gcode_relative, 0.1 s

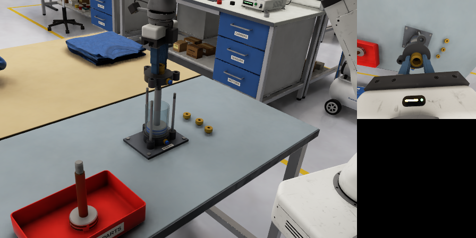R 520 363 243, 0 0 -100, 61 -79 0, 31. Camera -327 716 611, 77 -39 -50, -41 -91 7

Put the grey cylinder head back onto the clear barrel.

G91 G1 X0.5 Y0.4 Z-8.7 A0.0 B0.0 C0.0 S0.2
